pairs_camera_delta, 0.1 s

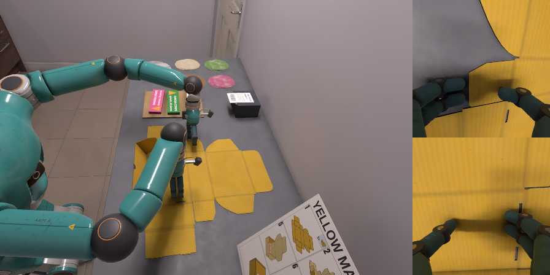R -104 161 858, -6 72 69, 16 69 -71, 73, tips 0 -47 145, 12 43 146, -12 43 146. L -56 15 1030, -2 89 45, 16 44 -88, 43, tips 0 31 130, 12 -29 130, -12 -29 130. Base. Camera 1537, 8 -72 -69

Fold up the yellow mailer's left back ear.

R: position x=-3 y=+12 z=+8 rotation rx=-0.1 ry=-0.5 rz=+0.6 grip=+3 thumb thumb_x=+0 thumb_y=+1 thumb_z=+0 index index_x=+0 index_y=+4 index_z=+1 middle middle_x=+0 middle_y=+4 middle_z=+2 | L: position x=+0 y=+10 z=-3 rotation rx=-0.5 ry=-0.1 rz=+0.1 grip=+2 thumb thumb_x=+0 thumb_y=+0 thumb_z=+0 index index_x=+0 index_y=-1 index_z=+1 middle middle_x=+0 middle_y=-1 middle_z=+1 | base forward=+0 left=+0 turn_left=+0.0
